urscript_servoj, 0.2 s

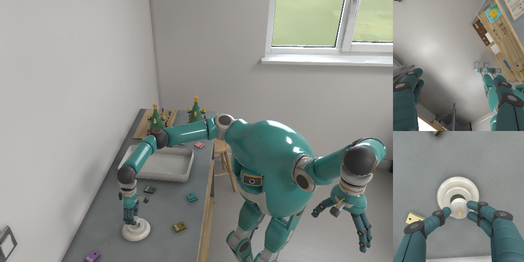R joints 101 50 -66 65 88 -96 -3, 621 -208 84, 0 -1 -100, 77 64 -1, 29, tips 0 -23 146, 12 23 146, -12 23 147. L joints 18 143 4 57 -43 115 -103, 358 513 434, 0 0 -100, 0 -100 0, 126, tips 0 75 145, 12 -74 147, -12 -74 147. Torso joints 430. Base. Camera 1056 760 1180, -53 -65 -55, -76 65 -3
servoj([1.7612, 0.8707, -1.1448, 1.1320, 1.5363, -1.6699, -0.0533]) # right
rq_move(197) # right
set_thumb([0.000, -0.023, 0.146]) # right
set_index([0.012, 0.023, 0.146]) # right
set_middle([-0.012, 0.023, 0.147]) # right
servoj([0.3122, 2.4977, 0.0724, 1.0010, -0.7452, 2.0036, -1.7955]) # left
rq_move(0) # left
set_thumb([0.000, 0.075, 0.145]) # left
set_index([0.012, -0.074, 0.147]) # left
set_middle([-0.012, -0.074, 0.147]) # left
set_torso([0.430])
set_base([0.000, 0.000, 0.0000])

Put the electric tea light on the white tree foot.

servoj([1.7356, 0.8770, -1.1452, 1.1515, 1.5275, -1.6494, -0.0476]) # right
rq_move(227) # right
set_thumb([0.000, -0.011, 0.142]) # right
set_index([0.012, 0.015, 0.143]) # right
set_middle([-0.012, 0.014, 0.144]) # right
